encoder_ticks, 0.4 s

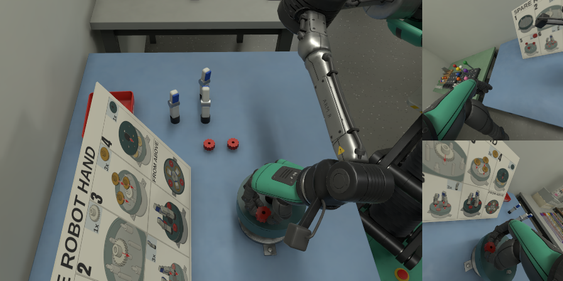R joints 112 21 -107 80 79 -108 139, 572 -149 109, 1 0 -100, 10 -99 0, 17, tips 15 30 124, 24 62 125, 6 62 124, -10 43 56, -22 42 51. L joints 86 49 -51 112 59 -98 50, 542 178 242, 0 0 -100, -100 0 0, 96, tips 15 12 123, 21 -106 124, 4 -106 125, -12 -107 122, -28 -104 102. Torso joints 195. Base. Camera 849 8 686, -42 -46 -78, -75 66 2
3327,2287,827,2961,2950,821,3630,17,15,30,124,24,62,125,6,62,124,-10,43,56,-22,42,51,3026,2601,1472,3322,2723,934,2612,96,15,12,123,21,-106,124,4,-106,125,-12,-107,122,-28,-104,102,195,0,0,2048

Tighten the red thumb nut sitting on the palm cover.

3371,2219,738,2856,3099,822,3735,18,15,29,124,24,63,125,6,63,124,-11,42,56,-22,42,51,3027,2601,1473,3322,2725,933,2612,96,15,12,123,21,-106,124,4,-106,125,-12,-107,122,-28,-104,102,195,0,0,2048
